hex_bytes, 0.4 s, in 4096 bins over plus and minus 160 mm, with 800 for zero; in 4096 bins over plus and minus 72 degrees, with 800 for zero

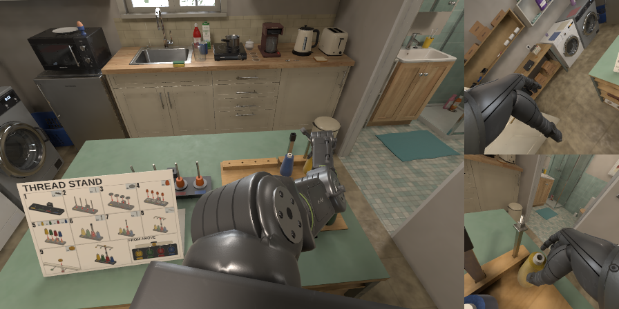R 347 617 681, -17 94 30, 87 0 50, 34, tips 13 7 105, 12 72 106, 6 36 62, -8 34 55, -18 33 50. L -417 147 -172, 0 100 0, 99 0 -17, 81, tips 13 10 103, 18 -89 104, 3 -90 105, -11 -90 102, -24 -88 86. Base. Head -80 42. Camera 728, 0 67 74, 100 0 0

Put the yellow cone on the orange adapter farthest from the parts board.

7E37FC85580080080091F800800800800800800800800800800800800800800800800800800800800800000800800800800800800800800800800800800800800800800800800800800
